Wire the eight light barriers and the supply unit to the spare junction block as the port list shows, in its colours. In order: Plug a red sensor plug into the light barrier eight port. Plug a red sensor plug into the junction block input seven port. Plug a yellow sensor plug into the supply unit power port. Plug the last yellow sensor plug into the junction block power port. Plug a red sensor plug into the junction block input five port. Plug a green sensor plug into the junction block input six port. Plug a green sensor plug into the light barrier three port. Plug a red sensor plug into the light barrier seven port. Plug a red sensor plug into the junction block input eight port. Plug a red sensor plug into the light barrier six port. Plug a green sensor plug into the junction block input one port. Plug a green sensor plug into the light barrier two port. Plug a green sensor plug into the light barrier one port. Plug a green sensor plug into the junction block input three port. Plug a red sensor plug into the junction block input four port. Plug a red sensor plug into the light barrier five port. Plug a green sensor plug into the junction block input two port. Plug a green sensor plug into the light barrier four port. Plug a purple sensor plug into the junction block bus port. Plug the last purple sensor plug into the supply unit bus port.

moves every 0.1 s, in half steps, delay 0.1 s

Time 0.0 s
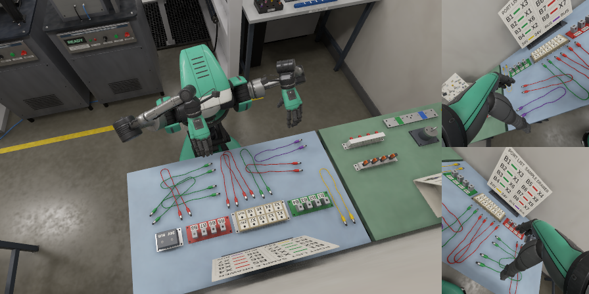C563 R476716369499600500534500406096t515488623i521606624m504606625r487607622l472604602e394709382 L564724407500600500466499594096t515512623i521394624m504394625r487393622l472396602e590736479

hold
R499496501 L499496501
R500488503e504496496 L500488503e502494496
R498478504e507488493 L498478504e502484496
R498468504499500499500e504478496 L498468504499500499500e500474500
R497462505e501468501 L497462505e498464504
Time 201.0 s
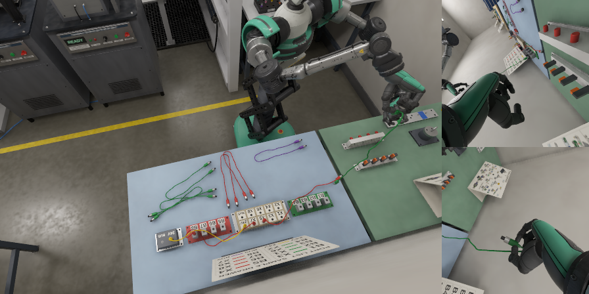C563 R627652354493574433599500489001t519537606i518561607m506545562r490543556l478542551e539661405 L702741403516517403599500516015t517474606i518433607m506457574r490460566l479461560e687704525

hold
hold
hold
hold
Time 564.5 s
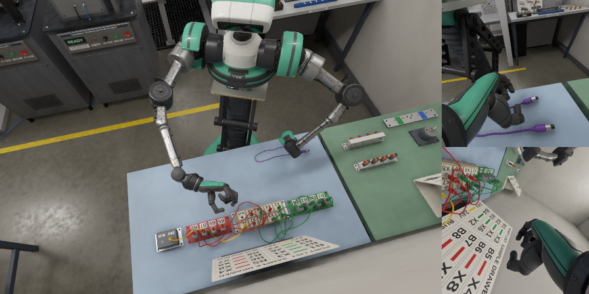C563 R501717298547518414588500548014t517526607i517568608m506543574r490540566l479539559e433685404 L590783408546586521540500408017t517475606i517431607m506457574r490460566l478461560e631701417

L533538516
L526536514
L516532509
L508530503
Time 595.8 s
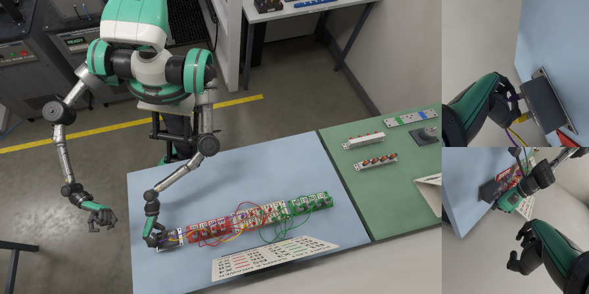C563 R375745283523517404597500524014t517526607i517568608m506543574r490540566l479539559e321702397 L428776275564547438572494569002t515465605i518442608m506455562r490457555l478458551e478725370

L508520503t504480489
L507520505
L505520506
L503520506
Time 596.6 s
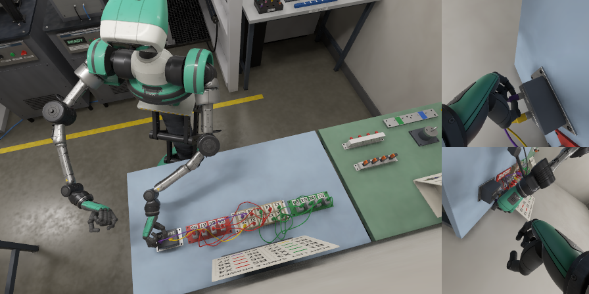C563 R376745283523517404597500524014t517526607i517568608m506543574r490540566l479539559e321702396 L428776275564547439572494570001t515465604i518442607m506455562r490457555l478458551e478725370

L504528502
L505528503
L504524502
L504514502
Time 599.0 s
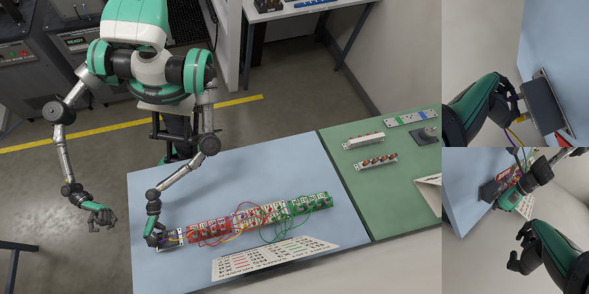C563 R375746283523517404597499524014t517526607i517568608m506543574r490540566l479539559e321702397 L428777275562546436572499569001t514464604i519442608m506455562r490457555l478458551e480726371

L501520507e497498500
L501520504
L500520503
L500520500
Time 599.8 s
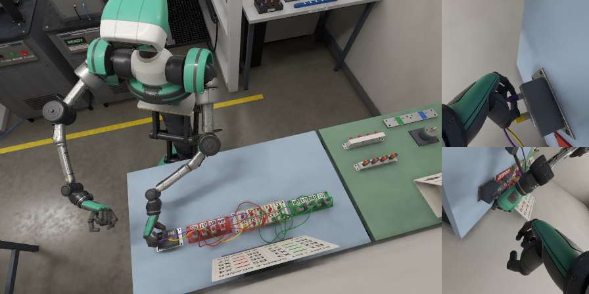C563 R375745284523517404597500524014t517526607i517568608m506543574r490540566l479539559e321702397 L428777275562546436572500569001t513464604i519442608m506455562r490457555l478458551e479726371

L504514502
L503506500
L501500499
L501496499
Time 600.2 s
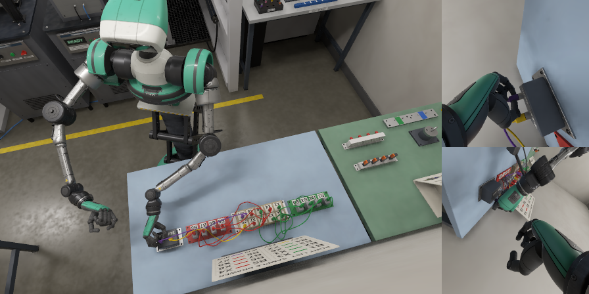C563 R375746283523517404597499524014t517526607i517568608m506543574r490540566l479539559e321702397 L428776275562547437572499569001t515464605i519442608m506455562r490457555l478458551e480726371

L501496499501500499500
hold
hold
R505488512506502500500t500497500i500503500 L500500500499500501500t503485492i503516490
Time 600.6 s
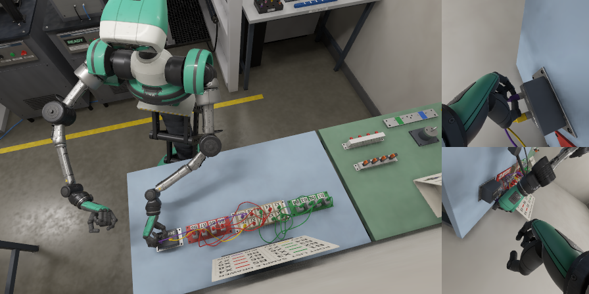C563 R375746283523517404597499524014t517526607i517568608m506543574r490540566l479539559e321702397 L428776275562547437572498569002t516465605i519442608m506455562r490457555l478458551e480725371

R513476529514506504500t499493501i499507500 Lt501495497i501506497
R527460554524512506500t500494500 L501500501499500501500t500501500i500500501
R541452576532516506500 L500500500499500501500i500499500
R556458592539518505500t500499499 L501498499t500502500i500499499
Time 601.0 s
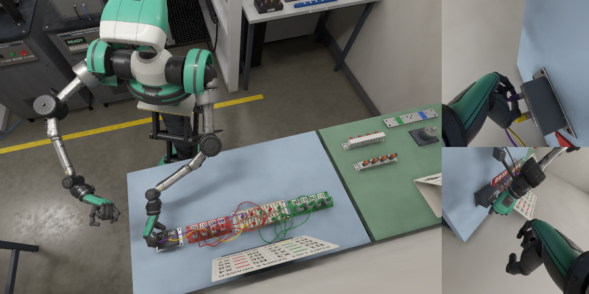C563 R380739293515532407599500516024t516520607i516575608m506543574r490540566l479539559e312691402 L428776275561547436572500569004t515466605i519440609m506455562r490457555l478458551e480726371

R568470600542520505500 L501494499t500503500i500498499
R578484602545520503500 L501480501t500506500i499494499m500501502r500501501l500501501
R579492601545520503500 L504464507501502501500t501504501i499496500m500501504r500501502
R577498598544520501500 L511448525505508506500t501508501i499493500m500502507r500502506l501502505
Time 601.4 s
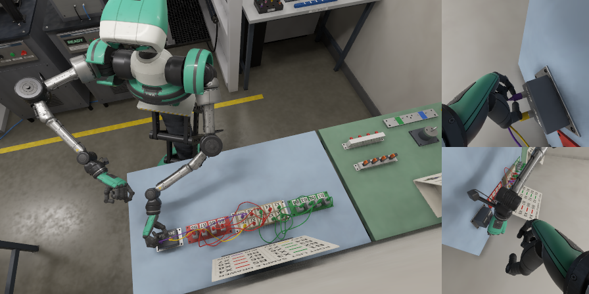C563 R394736314501559419600499501024t516520606i516575608m506543574r490540566l479539559e312669402 L428772276561547436573500569011t516471605i518435608m506456564r490457556l478459551e483725370

R561500580535516501500e534440481 L519440539507514507500t501510502i499490500m500501507r500501504l501501503
R536502546521508500500 L515458532507510505500m500500506r500503504l501502506
L506484513504504502500t500504500i499495500m500500504r500502504
Lm500500503l500501504
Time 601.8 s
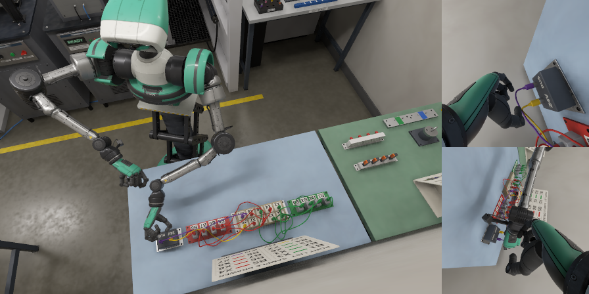C563 R402736326495571430600500493024t516520606i516575608m506543574r490540566l479539559e316661399 L431764281554552434577500564025t516481607i517426608m506457572r490461562l479461557e494723371

R497500497
Lr500500502
hold
Lr500499501
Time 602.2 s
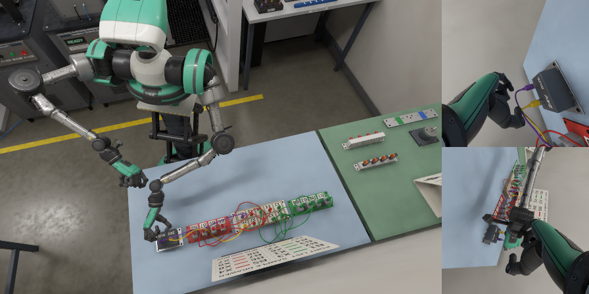C563 R401736325495572430600500493024t516520606i516575608m506543574r490540566l479539559e316661399 L430764281555552434577500564025t516481606i516425608m506457574r490461565l478461559e494723371

R503498500 Lr500499501
hold
R500500500
hold
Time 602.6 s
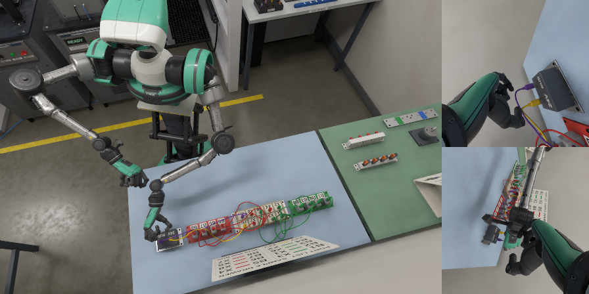C563 R402736325495572430600500493024t516520606i516575608m506543574r490540566l479539559e317661399 L430764281555552434577500564025t516481606i516425608m506457574r490460566l478461559e494723371

hold
L507488505500502500500
L516476509501504501500
L533458519503506503500
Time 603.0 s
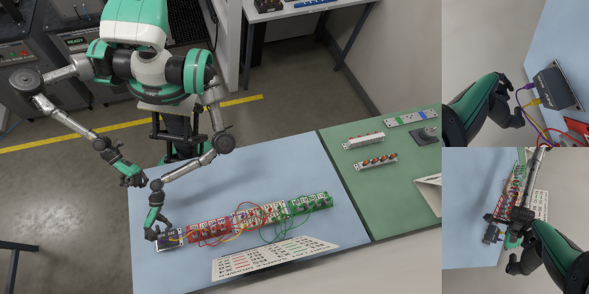C563 R402736325495572430600500493024t516520606i516575608m506543574r490540566l479539559e317661399 L432762282553552434578500563025t516481606i516425608m506457574r490460566l478461559e497722372

L549446528503508503500
R501498501 L569440541503512503500e598458522
L581442551505514503500
L592448560507514505500
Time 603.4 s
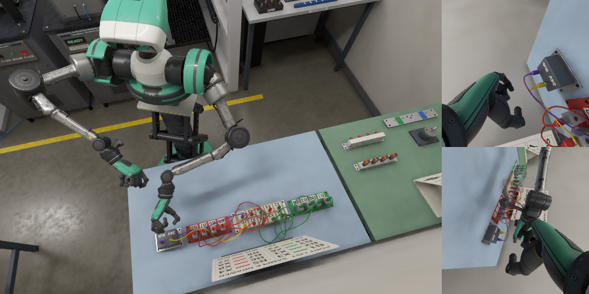C563 R402736325496572430600500493024t516520606i516575608m506543574r490540566l479539559e317661399 L444751290547555431583500556025t516481606i516425608m506457574r490460566l478461559e515714377

L596458565507514505500
L600468566507514502500
L600474566507514502500
L601478568507514502500
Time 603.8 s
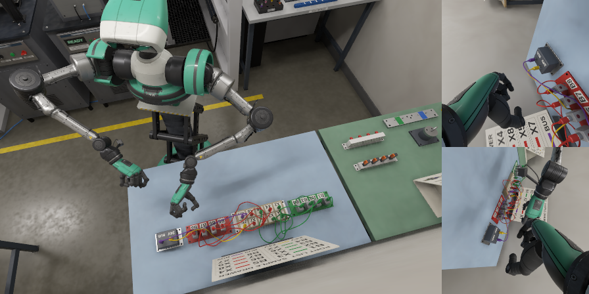C563 R402736325496572430600500493024t516520606i516575608m506543574r490540566l479539559e317661399 L463744304538559429588500547025t516481606i516425608m506457574r490460566l478461559e537699393

L601484571507514502500
L602488569508516503500
L602492569508516503500
L604496568508514503500
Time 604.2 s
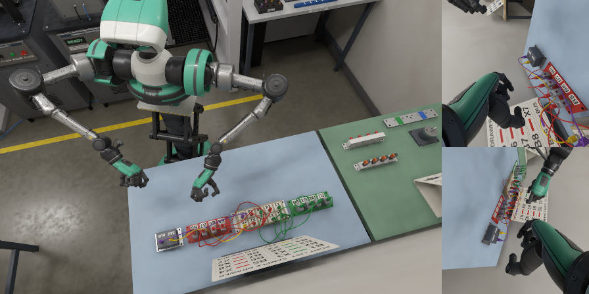C563 R402736325496572430600500493024t516520606i516575608m506543574r490540566l479539559e317661399 L484741318529563428593500537025t516481606i516425608m506457574r490460566l478461559e548675414

L605500570507514502500
L607502568507514502500
L608506567510514502500
L610510563510514502500e485476583
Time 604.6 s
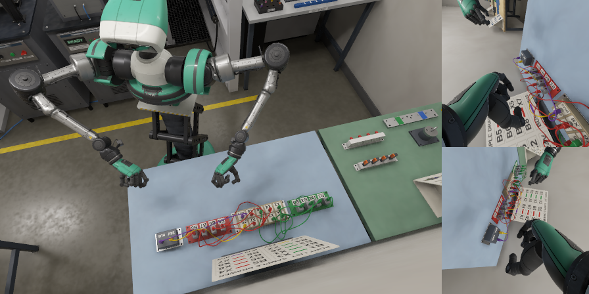C563 R402736325496572430600500493024t516520606i516575608m506543574r490540566l479539559e317661399 L505741332521566428596500528025t516481606i516425608m506457574r490460566l478461559e546662436

L609514558508514500500e485482562
L599516551507514502500
L587518543507512502500
L565514528506508500500
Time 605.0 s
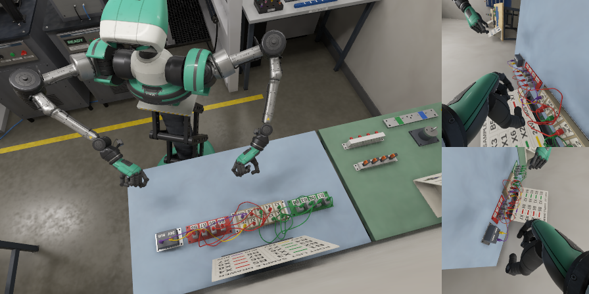C563 R402736325495571430600500493024t516520606i516575608m506543574r490540566l479539559e317661399 L524744342513569429598500518025t516481606i516425608m506457574r490460566l478461559e544660446

L542510516504506499500
L519504507
hold
L500500500
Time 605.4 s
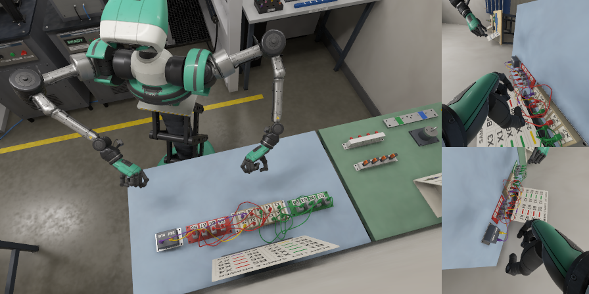C563 R402736325495572430600500493024t516520606i516575608m506543574r490540566l479539559e317661399 L530745345511571430599500515025t516481606i516425608m506457574r490460566l478461559e544660446

hold
hold
hold
hold
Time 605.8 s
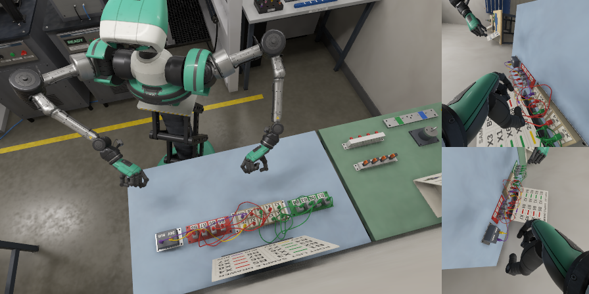C563 R402736325495571430600500493024t516520606i516575608m506543574r490540566l479539559e317661399 L530746345511571430599500515025t516481606i516425608m506457574r490460566l478461559e544660446

hold
hold
hold
hold
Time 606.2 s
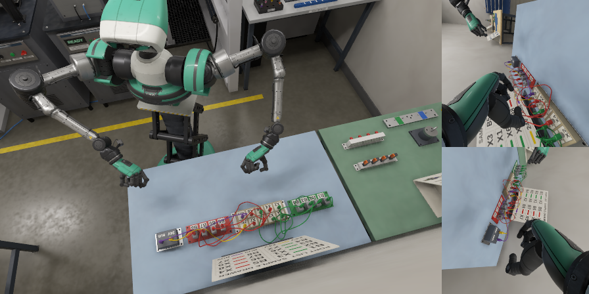C563 R402736325495571430600500493024t516520606i516575608m506543574r490540566l479539559e317661399 L530746345511571430599500515025t516481606i516425608m506457574r490460566l478461559e544660446

done
